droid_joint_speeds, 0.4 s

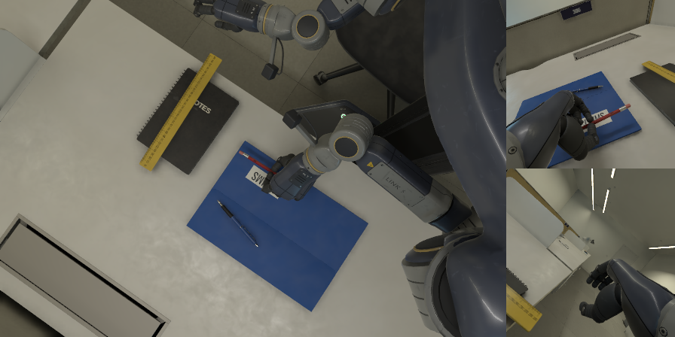R joints -35 -54 14 122 104 52 -77, 322 -349 98, 51 -37 -78, 67 -39 63, 37, tips 15 21 124, 21 73 125, 4 73 126, -12 74 122, -28 75 109. L joints 8 -33 -64 111 -69 -81 105, 252 7 44, 26 -24 -93, -68 -73 0, 0, tips 18 -35 106, 19 -52 108, 7 -44 66, -10 -42 59, -21 -41 53. Torso joints 558. Camera 306 69 943, -2 -9 -100, -98 19 0

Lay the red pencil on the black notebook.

[0.00, 0.00, 0.00, 0.00, 0.00, 0.00, 0.00, 0.61, 0.000, 0.000, 0.000, 0.000, 0.000, 0.000, 0.000, 0.000, 0.000, 0.000, 0.000, 0.000, 0.000, 0.000, 0.000, -0.05, 0.18, 0.05, 0.16, 0.35, 0.19, -0.60, 1.00, 0.000, 0.000, 0.000, 0.000, 0.000, 0.000, 0.000, 0.000, 0.000, 0.000, 0.000, 0.000, 0.000, 0.000, 0.000, 0.000]
